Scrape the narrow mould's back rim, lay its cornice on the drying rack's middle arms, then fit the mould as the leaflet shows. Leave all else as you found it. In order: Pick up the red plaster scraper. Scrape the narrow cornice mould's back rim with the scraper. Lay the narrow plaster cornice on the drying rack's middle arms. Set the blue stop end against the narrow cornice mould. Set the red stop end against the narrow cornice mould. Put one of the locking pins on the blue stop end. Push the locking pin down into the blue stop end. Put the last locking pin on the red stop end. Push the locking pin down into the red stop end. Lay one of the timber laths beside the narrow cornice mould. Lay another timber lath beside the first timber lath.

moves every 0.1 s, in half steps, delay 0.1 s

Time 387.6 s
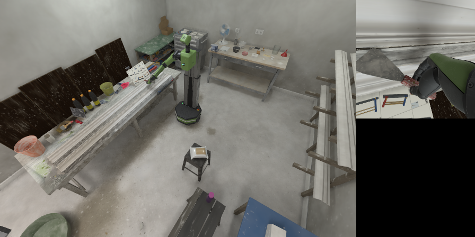C550 R354891798444525579468582452016t514531624i520561624m504563624r488565622e437820808

R466496455494498501500
R466496455494496501500t509532485
R468496459494496501500
R480498474
hold
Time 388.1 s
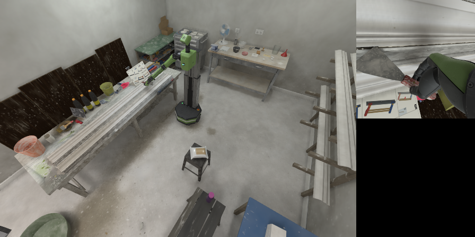C550 R345891785442529576471580447016t514531624i520561624m504563624r488565622e433823795

hold
hold
R504468504504500506500
R511440507507502507500
R518440521509502509500i500484494
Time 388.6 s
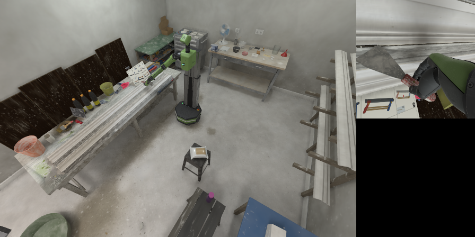C550 R345887785442527577470581449015t518533623i520563625m504563624r488562621e432823796

R525454532509502507500t504530486i500480493m500492497r500497499
R529460532511502507500t501528487i500478492
R533462531511500507500
R548472550509496507500
R564482571507494507500t498527488i500477491r500499500
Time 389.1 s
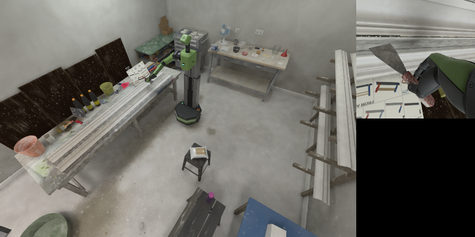C550 R353875793440516579464582456014t522535623i520565625m504562624r488559620e433814810

R567490583502494504500
R561496583498494502500
R553500582498498498500
R549502580498502496500t498528487
R549506582502508496500
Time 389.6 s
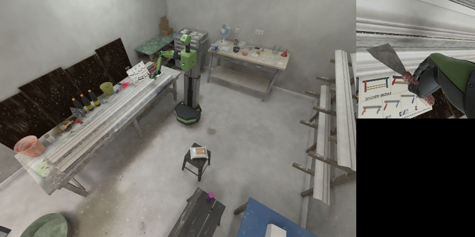C550 R369873816436515575465582454014t520535623i521565625m504562625r488560621e429787826

R554512588510514495500t497528487
R556514592516518497500
R554514594518520498500
R540510569514516499500t497527487
R518504527506508499500
